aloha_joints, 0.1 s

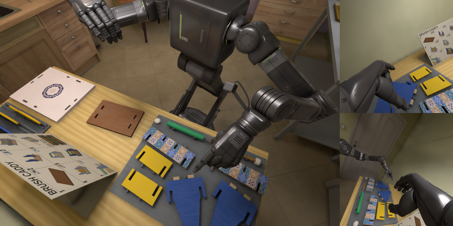R joints 79 33 -33 98 112 -82 -12, 402 -62 455, -6 45 -89, 14 89 44, 46, tips 15 17 124, 21 77 125, 4 78 126, -12 78 122, -28 80 109. L joints 12 67 8 123 64 -69 43, 445 342 257, 24 -30 -92, -97 -13 -22, 72, tips 15 12 123, 15 -106 124, 6 -43 75, -10 -40 66, -21 -39 59. Torso joints 346. Base. Camera 637 382 720, -42 -39 -82, -67 74 -1
[0.214, 1.166, 0.135, 2.155, 1.111, -1.197, 0.746, 0.75, 0.015, 0.012, 0.123, 0.015, -0.106, 0.124, 0.006, -0.043, 0.075, -0.010, -0.040, 0.066, -0.021, -0.039, 0.059, 1.377, 0.582, -0.574, 1.705, 1.954, -1.437, -0.204, 0.48, 0.015, 0.017, 0.124, 0.021, 0.077, 0.125, 0.004, 0.078, 0.126, -0.012, 0.078, 0.122, -0.028, 0.080, 0.109, 0.346, 0.000, 0.000, 0.000]

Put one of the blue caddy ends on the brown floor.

[0.101, 1.189, 0.161, 2.094, 1.108, -1.178, 0.613, 0.74, 0.015, 0.012, 0.123, 0.015, -0.106, 0.124, 0.006, -0.043, 0.075, -0.010, -0.040, 0.066, -0.021, -0.039, 0.059, 1.421, 0.499, -0.610, 1.615, 1.976, -1.528, -0.336, 0.48, 0.015, 0.017, 0.125, 0.021, 0.077, 0.126, 0.004, 0.078, 0.126, -0.012, 0.078, 0.122, -0.028, 0.080, 0.109, 0.346, 0.000, 0.000, 0.000]
